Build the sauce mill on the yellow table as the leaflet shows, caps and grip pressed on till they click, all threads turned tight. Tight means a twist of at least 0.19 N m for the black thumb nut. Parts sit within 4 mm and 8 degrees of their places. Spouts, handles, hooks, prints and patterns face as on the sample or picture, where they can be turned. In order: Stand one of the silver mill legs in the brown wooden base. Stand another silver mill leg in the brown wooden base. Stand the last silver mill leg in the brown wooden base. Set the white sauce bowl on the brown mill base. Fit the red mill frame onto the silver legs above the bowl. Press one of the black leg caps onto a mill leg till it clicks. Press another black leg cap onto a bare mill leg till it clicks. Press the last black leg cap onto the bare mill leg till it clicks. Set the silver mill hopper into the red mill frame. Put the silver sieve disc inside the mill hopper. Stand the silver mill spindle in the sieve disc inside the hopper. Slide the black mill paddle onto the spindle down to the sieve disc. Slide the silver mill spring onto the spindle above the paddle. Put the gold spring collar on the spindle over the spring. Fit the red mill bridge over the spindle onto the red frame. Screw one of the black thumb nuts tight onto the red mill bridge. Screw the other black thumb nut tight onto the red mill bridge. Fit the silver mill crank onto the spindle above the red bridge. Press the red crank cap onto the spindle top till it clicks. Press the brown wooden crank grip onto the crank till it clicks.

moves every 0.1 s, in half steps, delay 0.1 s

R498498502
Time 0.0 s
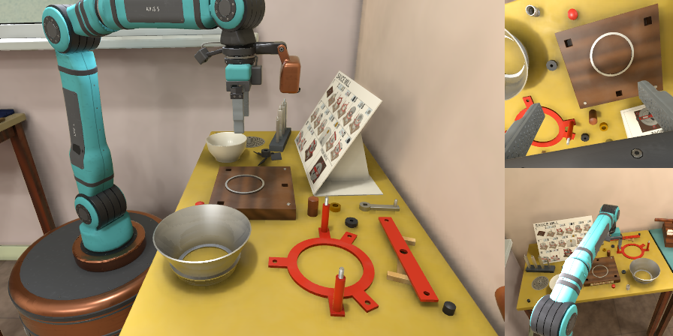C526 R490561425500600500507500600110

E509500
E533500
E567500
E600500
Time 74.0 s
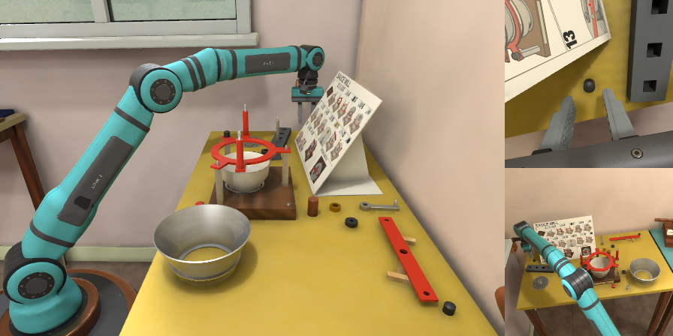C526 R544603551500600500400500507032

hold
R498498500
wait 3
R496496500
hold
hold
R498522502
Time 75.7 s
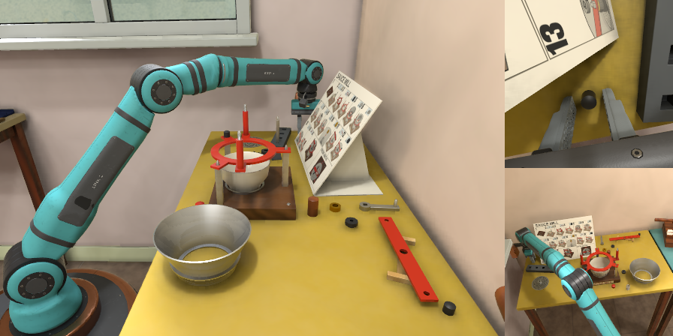C526 R544614551500600499400500507032

hold
hold
R496496500
hold
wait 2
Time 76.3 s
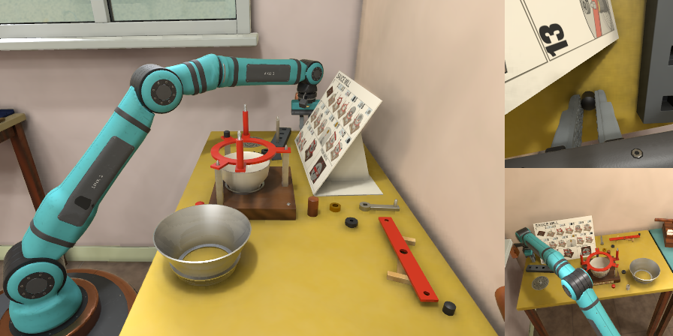C526 R544614551500600499400500507016

R498470500
R498440500
R498396498
R496366496
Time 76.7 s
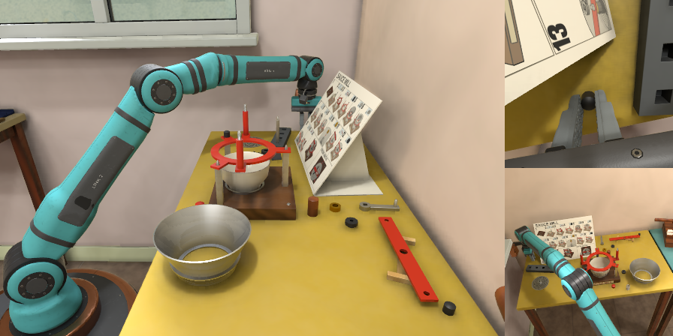C526 R544607552500600499400500506016

R487348483
R474348464
R449372429
R431402398
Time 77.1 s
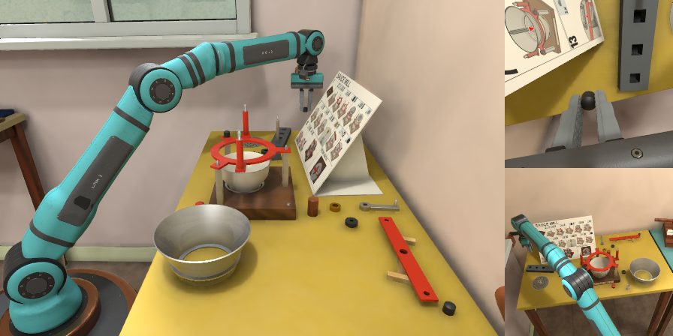C526 R540582545500600499400500507016

R419438373500498500500
R420462357
R430478348
R440482341
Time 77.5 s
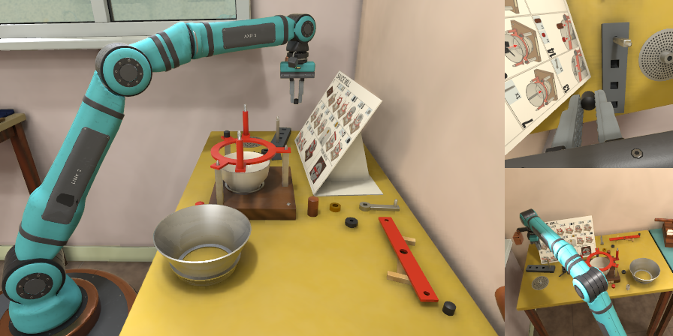C526 R529576525500600500400500506016

R450484337
R458484334
R464484332498498500500
R468484332
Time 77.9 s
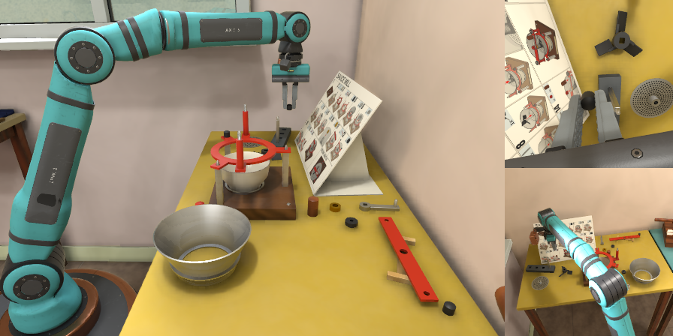C526 R522574496500600500400500505016

R473484331
R476484331
R478484331
R480484331
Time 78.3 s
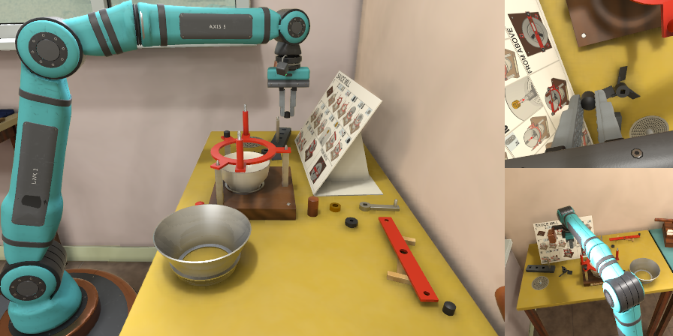C526 R519572469500600500400500505016

R480484335500498500500
R481484343
R484486369
R488488398
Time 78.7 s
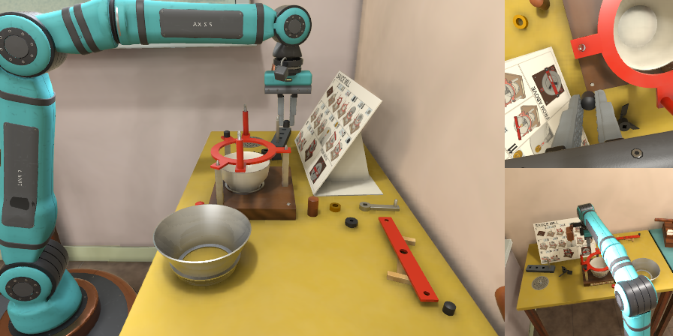C526 R516570447500600500400500504016

R492492438
R495494468
R496496488498500498500
hold
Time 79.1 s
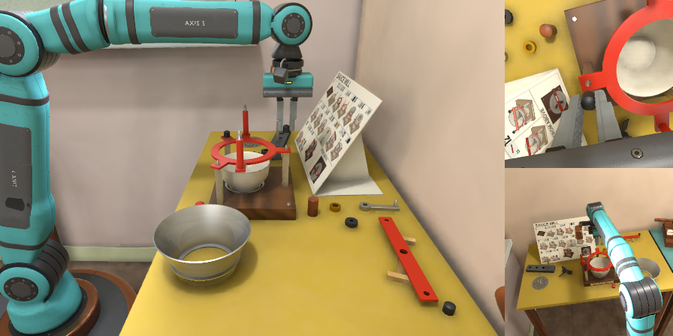C526 R515570439500600499400500504016

hold
hold
R500518500500500500500
R500538500
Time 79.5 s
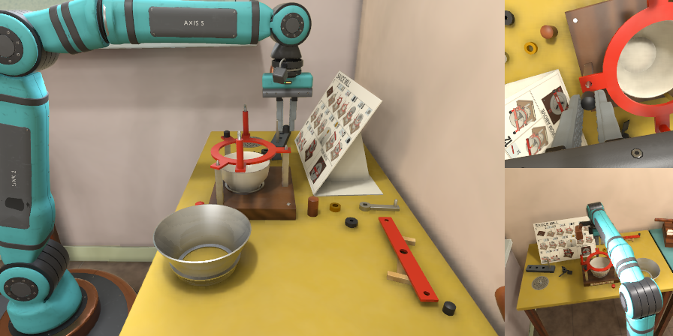C526 R515570439500600499400500504016

R500550500
R498548500
R498538500
R498530500
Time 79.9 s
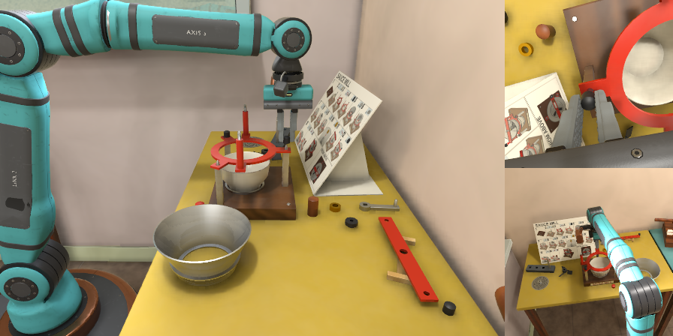C526 R516578439500600499400500504016

R498518500
R498508500
hold
hold
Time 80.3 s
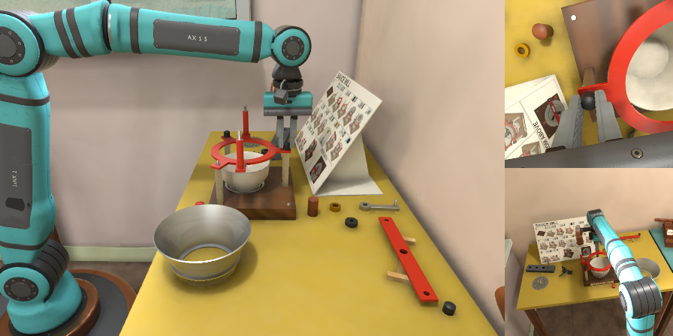C526 R516581439500600499400500504016

R498516500
R498530500
R498532498
hold
R500530500500500502500
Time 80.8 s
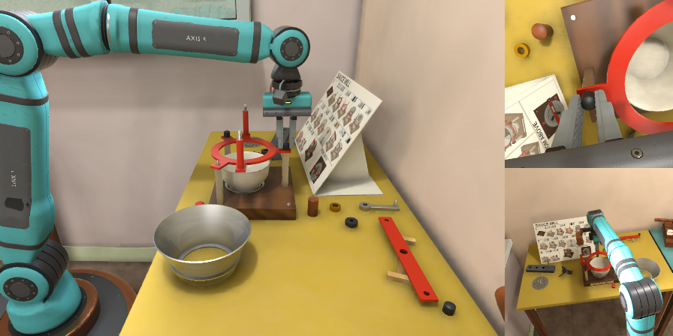C526 R516581439501600499400501504016

hold
R498520500
R498512498
R498506498
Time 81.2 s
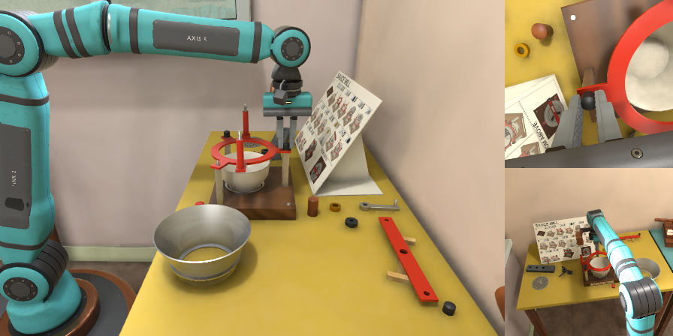C526 R516581439500600499400500504016

R496500498
hold
hold
hold
hold
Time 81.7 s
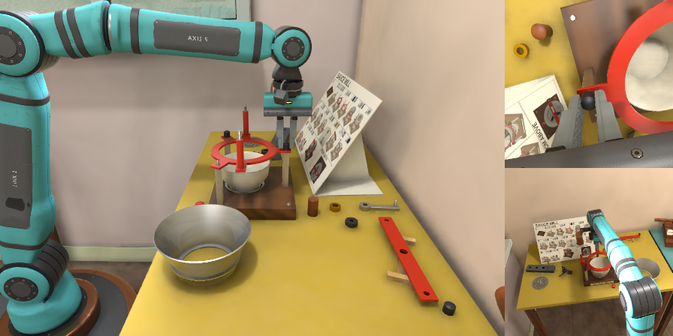C526 R516581439500600499400500504016

R498500498500500500513
hold
hold
R496496500
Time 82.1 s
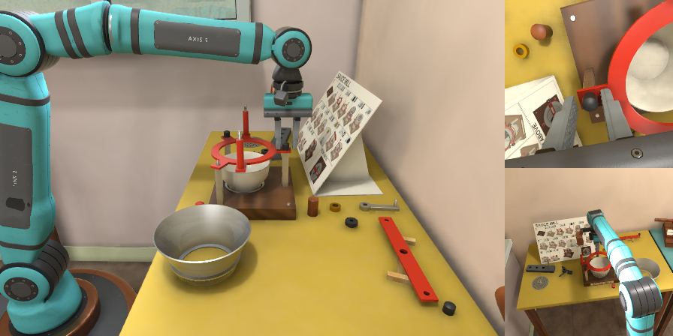C526 R516581439499600499400499504029

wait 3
R498470498
R504444490500498498500
R522432457496490494500
R547442418490482490504
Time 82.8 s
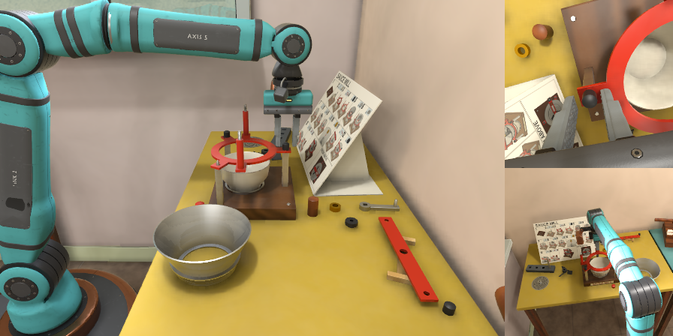C526 R516576438500600499400500503029

R567476384486474488500
R580510366482470486500
R585536357480466487500
R586546354477466486500
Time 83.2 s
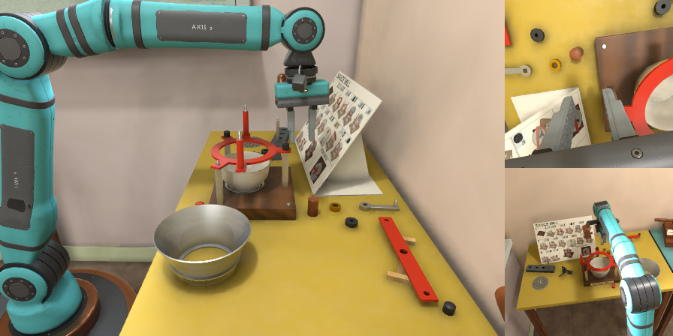C526 R529574418508599491401507486033

R587550352477466487500
R587552353476466488500
R586554353476466489500
R585554353474466489500
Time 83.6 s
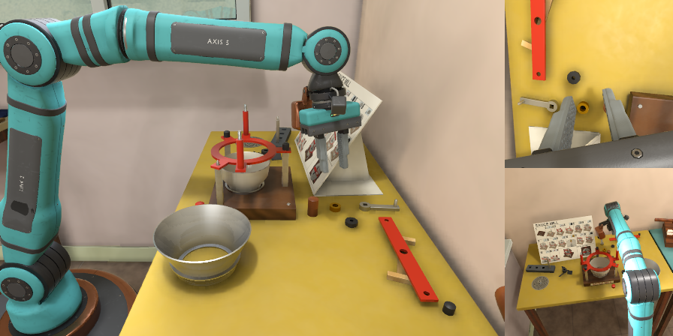C526 R543583395517597482406510467033

R585552353474468489500
R587552353474468490500
R588552355473468491500
R587552355472468493500
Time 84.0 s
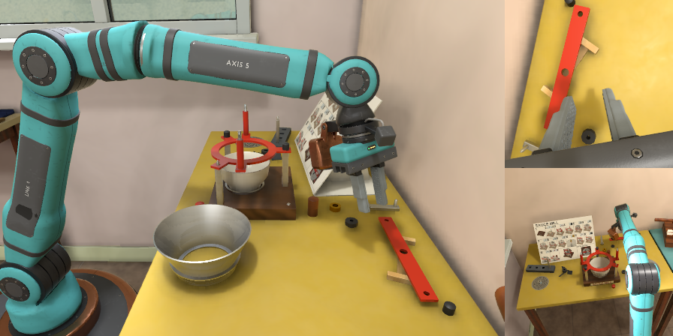C526 R555590374524593473413509452033

R585550357472470492500
R581548364472472493500
R566540383476476494500
R552530412481482496500
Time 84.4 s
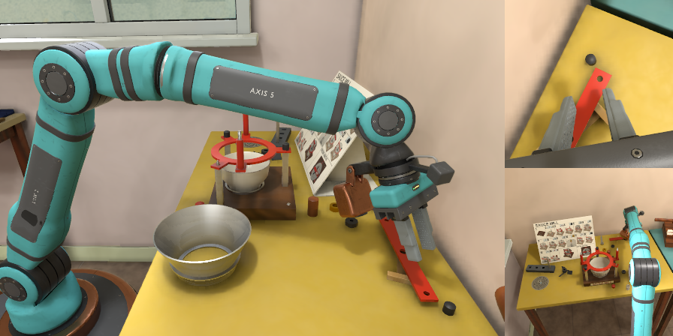C526 R571600350533587464424503436033

R531516446
hold
R503500490497498497500
hold
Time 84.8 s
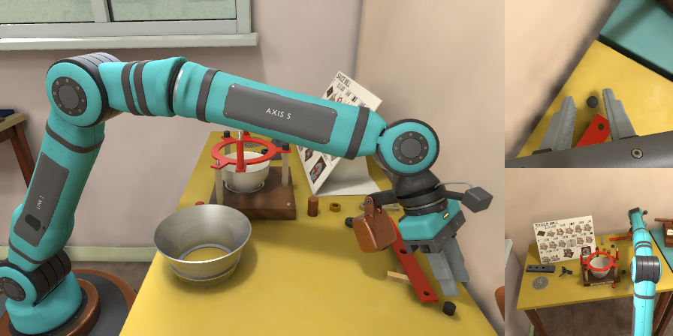C526 R575602343536585461427500432033

hold
hold
R499524502499500502500
R500548503
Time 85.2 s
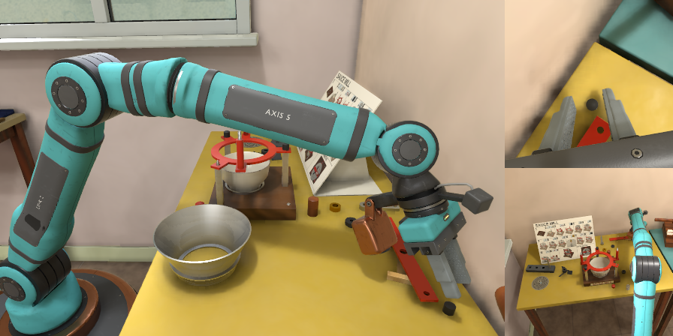C526 R575603343536585461427500432033

R500562503
R500558500
R497538500
hold
